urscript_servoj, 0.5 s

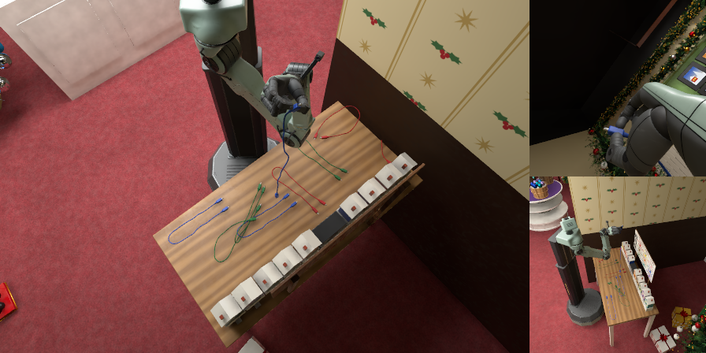R joints -56 44 143 -71 -61 64, 471 228 802, 92 29 26, 12 -84 52, 1, tips 23 41 129, 24 68 131, 8 55 76, -13 51 67. Torso joints 668. Base. Camera 920 181 1485, -38 -3 -92, 1 100 -4
servoj([-0.9799, 0.7755, 2.4914, -1.2385, -1.0598, 1.1209])
rq_move(253)
set_thumb([0.023, 0.041, 0.129])
set_index([0.024, 0.068, 0.131])
set_middle([0.008, 0.055, 0.076])
set_ring([-0.013, 0.051, 0.067])
set_torso([0.668])
set_base([0.000, 0.000, 0.0000])

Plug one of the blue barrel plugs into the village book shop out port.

rq_move(254)
set_thumb([0.025, 0.058, 0.121])
set_index([0.028, 0.052, 0.120])
set_middle([0.008, 0.054, 0.076])
set_ring([-0.013, 0.051, 0.068])
set_base([0.000, 0.000, 0.0001])
